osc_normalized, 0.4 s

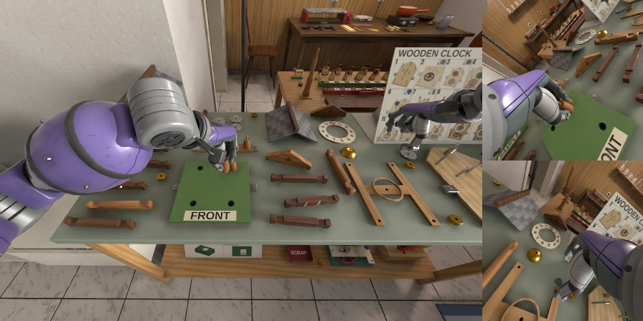R 560 -426 113, 0 0 -100, 100 -5 0, 36, tips 15 12 112, 16 82 113, 6 44 75, -10 40 66. L 473 41 116, 3 1 -100, -88 48 -2, 15, tips 15 -30 124, 24 -61 126, 6 -61 125, -10 -43 56. Base. Head 0 48. Camera 184 0 442, 67 0 -74, 0 -100 0

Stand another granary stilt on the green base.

[0.197, -0.563, -0.097, 0.011, -0.004, -0.198, 0.24, 0.000, 0.000, 0.000, 0.000, 0.000, 0.000, 0.000, 0.000, 0.000, 0.000, 0.000, 0.000, -0.302, -0.079, -0.181, -0.007, -0.012, 0.001, 0.99, 0.000, 0.000, 0.000, 0.000, 0.000, 0.000, 0.000, 0.000, 0.000, 0.000, 0.000, 0.000, 0.000, 0.000, 0.000, 0.000, 0.000]
